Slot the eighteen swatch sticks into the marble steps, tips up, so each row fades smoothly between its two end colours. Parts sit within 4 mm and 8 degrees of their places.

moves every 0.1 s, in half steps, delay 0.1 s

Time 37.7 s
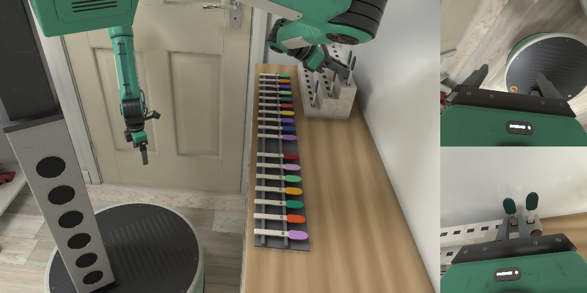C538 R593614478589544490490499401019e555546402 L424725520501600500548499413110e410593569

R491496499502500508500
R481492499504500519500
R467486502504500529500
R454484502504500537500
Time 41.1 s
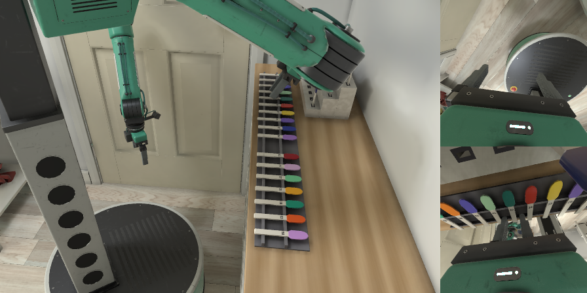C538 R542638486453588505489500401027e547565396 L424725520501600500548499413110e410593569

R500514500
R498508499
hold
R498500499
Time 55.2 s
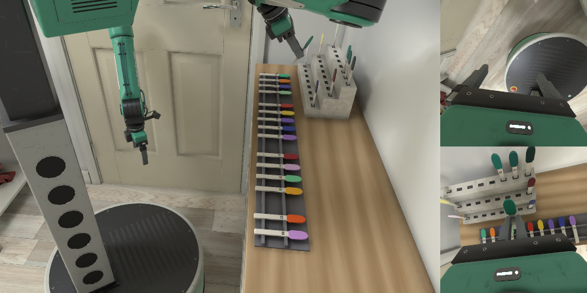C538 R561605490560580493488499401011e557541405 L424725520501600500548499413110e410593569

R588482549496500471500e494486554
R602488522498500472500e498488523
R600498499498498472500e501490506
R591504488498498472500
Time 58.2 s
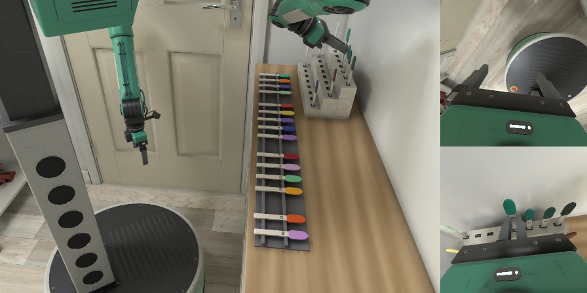C538 R595605496588547489488499401011e555539419 L424725520501600500548499413110e410593569

R499506497
hold
hold
hold
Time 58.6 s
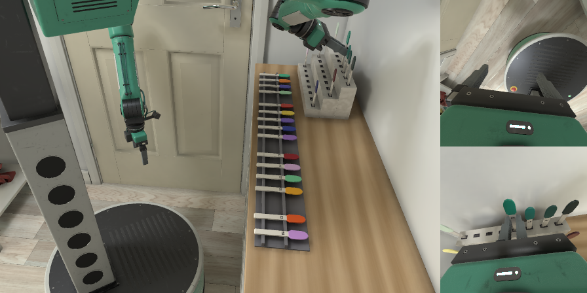C538 R596606496588547489488499401011e555540419 L424725520501600500548499413110e410593569

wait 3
R499502502
R499506502
R499508502
R498510499
R499518497
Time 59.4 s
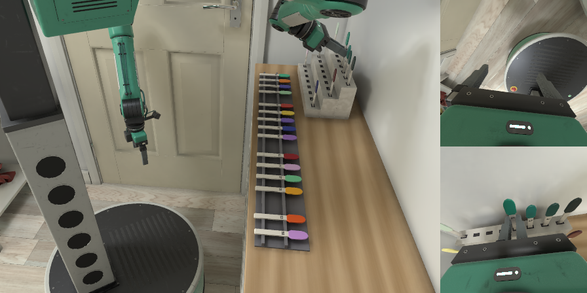C538 R596608497588547489488499401011e554541420 L424725520501600500548499413110e410593569

R499524497
R498522499
R498518499
Re498502506
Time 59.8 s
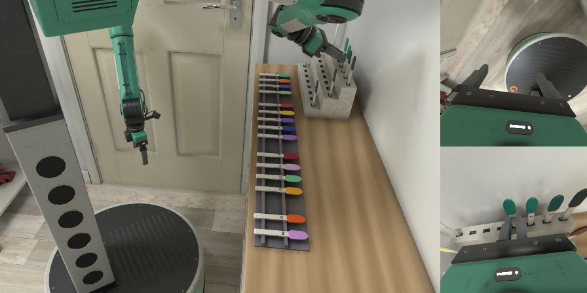C538 R596612497588547489489499401011e553544420 L424725520501600500548499413110e410593569

hold
hold
hold
R498498496500500500516
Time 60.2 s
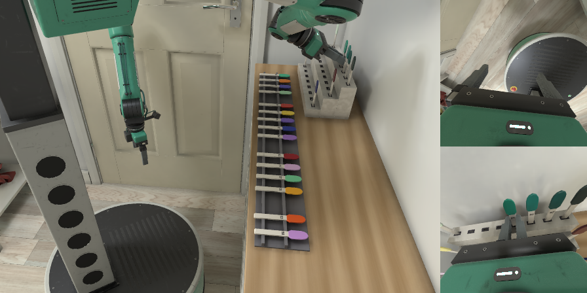C538 R596614497588547489489499401011e553544421 L424725520501600500548499413110e410593569

hold
hold
hold
R493496500503500507500
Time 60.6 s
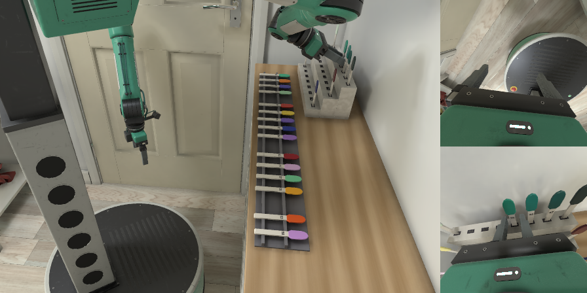C538 R596614497588547489489499401027e553544421 L424725520501600500548499413110e410593569

R480490501504500519500
R464484502504500529500
R449480503505498535500
R436482504504498539500e509484484
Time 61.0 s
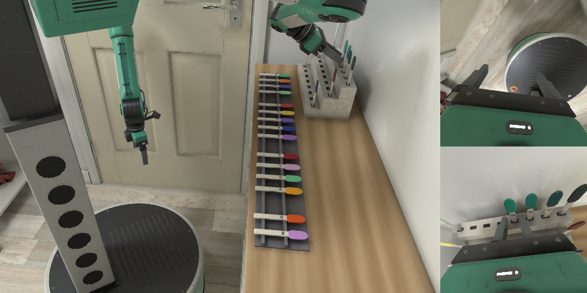C538 R592612497581557490488499401027e554542418 L424725520501600500548499413110e410593569

R431484505504500539500e506486487
R428486506504500539500e503494492
R425490506504500539500e501502491
R427496508504500539500e499506494
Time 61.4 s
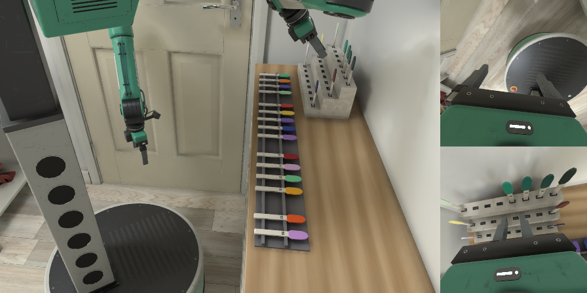C538 R578609499562578493489500401027e556540414 L424725520501600500548499413110e410593569

R429502511504500539500
R431508518504500539500
R435518528504500539500
R443526536504500539500
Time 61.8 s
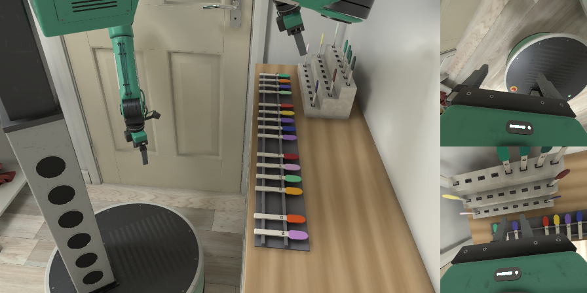C538 R563610502538593496489500401027e555542414 L424725520501600500548499413110e410593569

R454534541504500539500
R464540545504500539500
R471544548504500539500e478532543
R476546549505500538500
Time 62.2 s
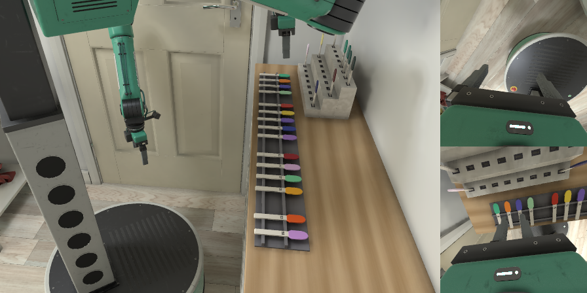C538 R553617511509600498489499401027e551549420 L424725520501600500548499413110e410593569

R480548547505500538500
R483548542504500539500
R485546536506500541500
R486540527507500536500
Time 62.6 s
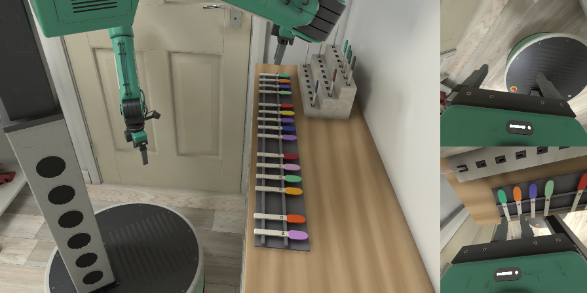C538 R549627521481598501489499401027e545557430 L424725520501600500548499413110e410593569

R491532516506500531500
R494524508505500525500
R496516502502502518500
R497508498500502510500
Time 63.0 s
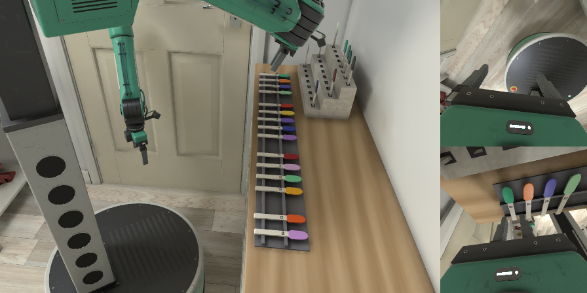C538 R547635526458590505489500401027e538562438 L424725520501600500548499413110e410593569

R499502497501500503500
R499498497
hold
hold
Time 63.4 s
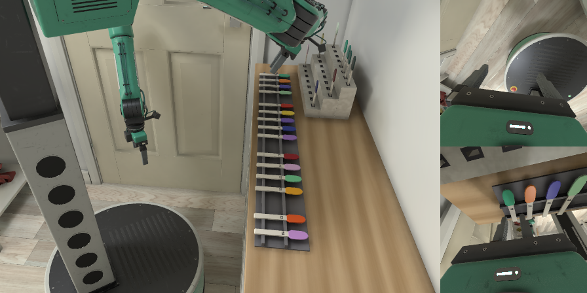C538 R547636526453588505489500401027e537563440 L424725520501600500548499413110e410593569

hold
R499508497
R499520497
R499524497
R499520497
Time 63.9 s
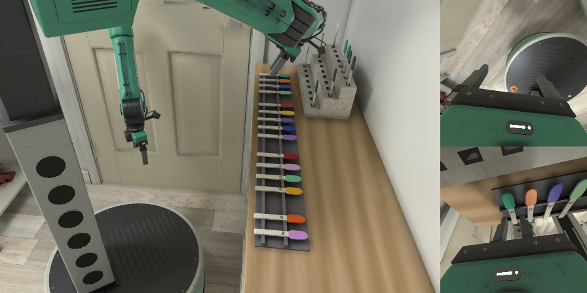C538 R547639526454588505489500401027e536564441 L424725520501600500548499413110e410593569

R499512497
R499506497
hold
hold
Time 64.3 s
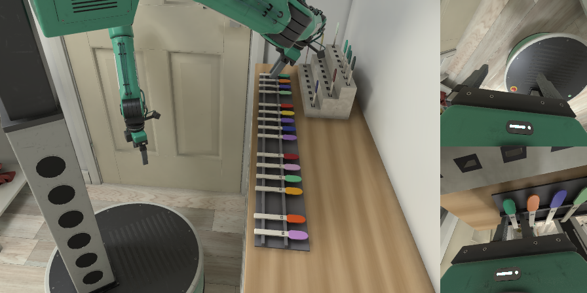C538 R547642526454588505489500401027e535564443 L424725520501600500548499413110e410593569

R497498498500498500481
hold
hold
hold
R501496496501500498500
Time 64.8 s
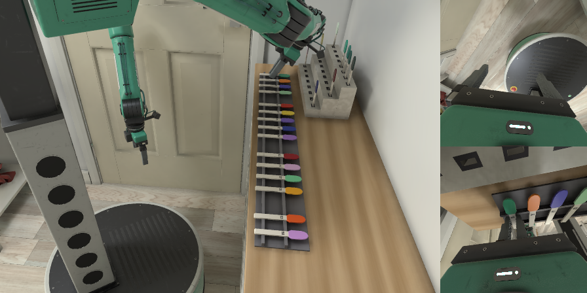C538 R547642526453588505490500401011e534564443 L424725520501600500548499413110e410593569

R501484496499500487496
R502468494497500476500
R505450489497500466500e540470460
R510438482496502463500e544458458
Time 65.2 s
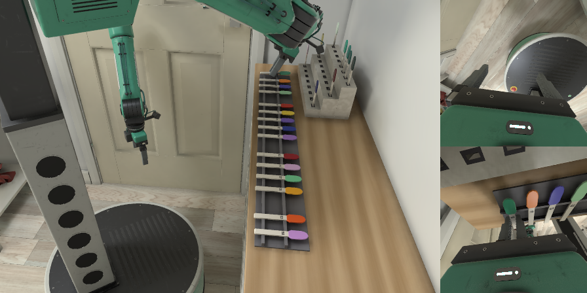C538 R547640526459591504490500401011e537563439 L424725520501600500548499413110e410593569

R514430476496500463500
R517428473496500463500
R519430469496500461500
R523432467496500461500
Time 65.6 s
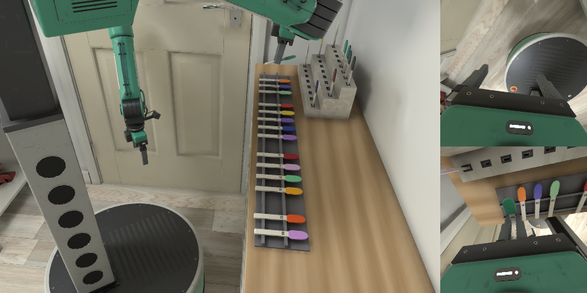C538 R550627522485599502490500401011e546554430 L424725520501600500548499413110e410593569

R528434466495500462500
R534438465495500462500e523450484
R542444468496500461500
R551450469496500461500
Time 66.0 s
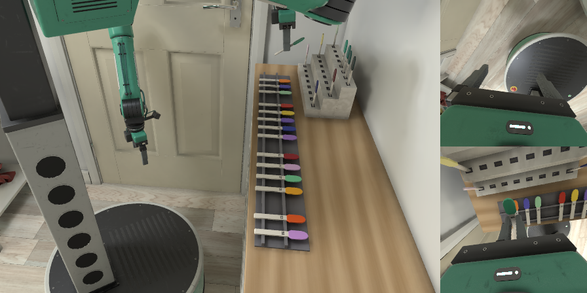C538 R555613516513599499489500401011e552544424 L424725520501600500548499413110e410593569

R560460473496500461500
R566470478496500461500
R573480482496502461500
R575488486496502461500e502478511
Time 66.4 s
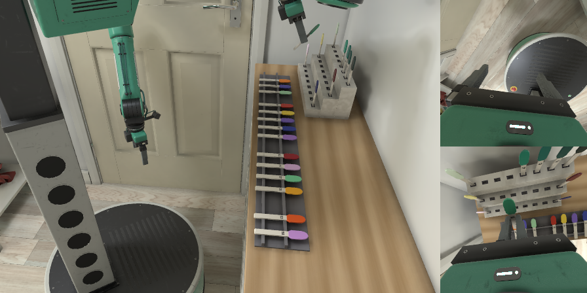C538 R567604510541591496490500401011e555537422 L424725520501600500548499413110e410593569

R576496489496500461500
R575498491496498461500
R567504491496500461500
R560508491496500461500
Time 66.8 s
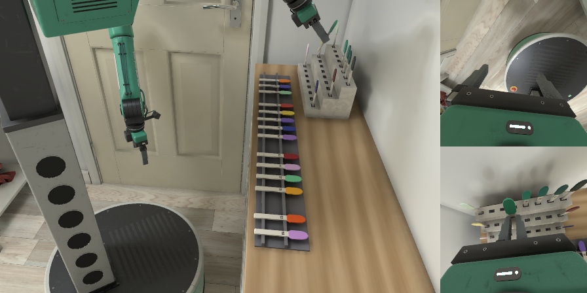C538 R585602508568573492489499401011e555534424 L424725520501600500548499413110e410593569

R547510491496500463500
R533510494497500469500
R518510495499500477500
R508508496499500484500e493508517
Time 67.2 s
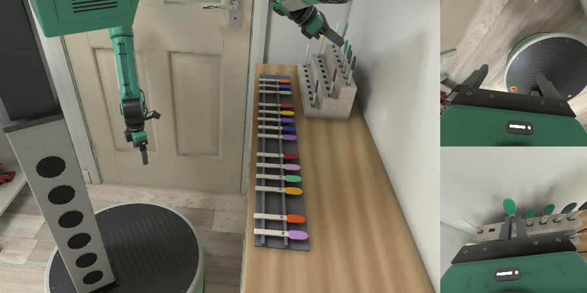C538 R595604507584553490489499401011e553537427 L424725520501600500548499413110e410593569

R502506497
R501506498
R499504497
hold
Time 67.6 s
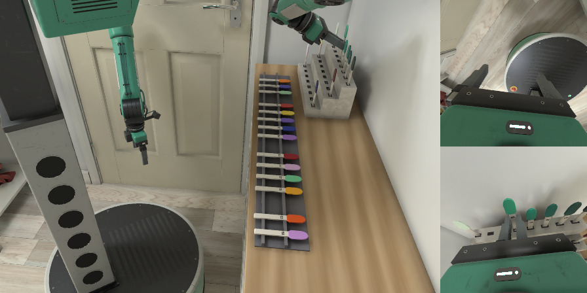C538 R597606506588547490489499401011e552538429 L424725520501600500548499413110e410593569

hold
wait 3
R498502496
R498504496
R498508496
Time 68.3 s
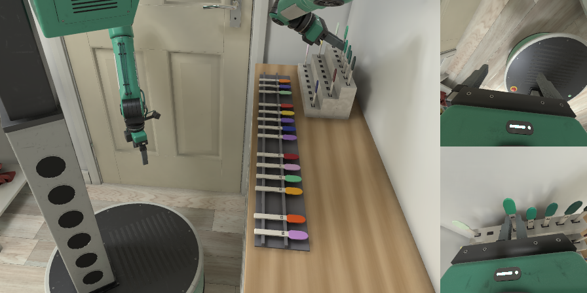C538 R597607506588547490489499401011e552539429 L424725520501600500548499413110e410593569

R498512499
R498520499
R499524497
R499522497
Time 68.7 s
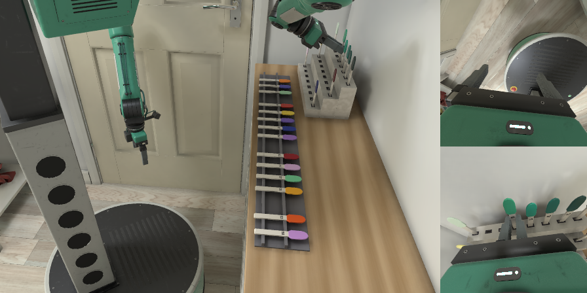C538 R597610506588547490489499401011e552541429 L424725520501600500548499413110e410593569

R497516498
hold
R499502497
hold
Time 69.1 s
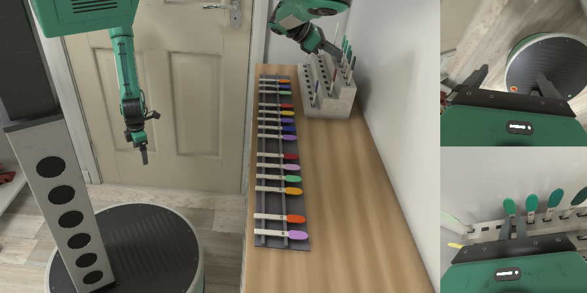C538 R596614506588547490489499401011e551543430 L424725520501600500548499413110e410593569

hold
hold
R498498499500500500516
hold
